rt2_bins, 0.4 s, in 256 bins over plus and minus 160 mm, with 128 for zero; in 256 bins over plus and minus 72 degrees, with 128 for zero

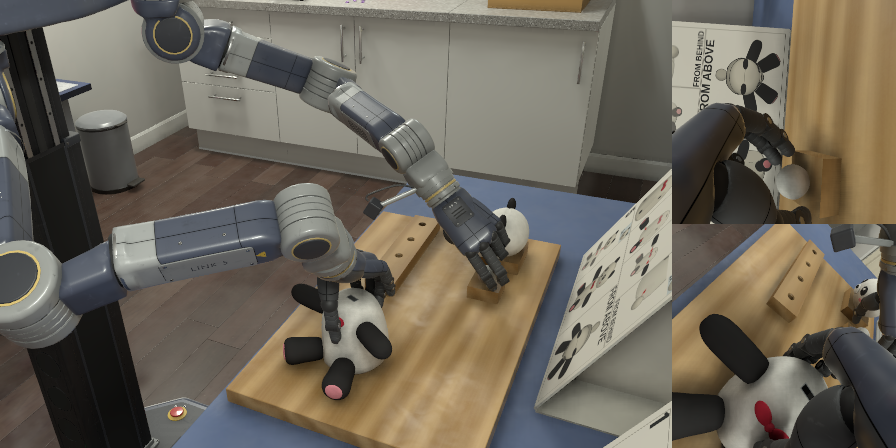R 531 -56 97, 4 -1 -100, -2 100 -1, 77, tips 15 9 124, 21 100 125, 4 101 125, -12 95 122, -28 103 103. L 665 176 67, 35 35 -87, -70 71 0, 46, tips 15 -16 124, 24 -77 125, 7 -77 125, -10 -40 66, -22 -39 60. Base. Camera 861 -716 654, -40 78 -48, 90 44 -4

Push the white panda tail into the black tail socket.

0 128 128 128 128 128 128 90 128 128 128 128 128 128 128 128 128 128 128 128 128 128 128 129 129 128 128 128 128 154 128 124 128 128 132 128 128 132 128 128 128 128 128 128 128 128 128 128
